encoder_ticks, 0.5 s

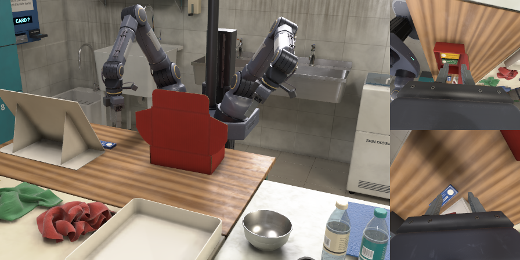R joints -8 27 -11 100 -19 54 48, 463 -242 119, 0 0 -100, 62 78 0, 62. L joints 33 23 17 73 2 86 -105, 476 342 253, 2 -49 -87, 100 5 0, 30. Torso joints 487. Base. Camera 1903 727 751, -86 -36 -36, -39 92 2
1957,2358,1924,3189,1835,2659,2595,62,2425,2310,2244,2877,2074,3032,856,30,487,0,0,2048

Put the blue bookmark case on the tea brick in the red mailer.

1966,2357,1862,3168,1871,2660,2752,62,2425,2310,2244,2877,2074,3032,856,30,487,0,0,2048
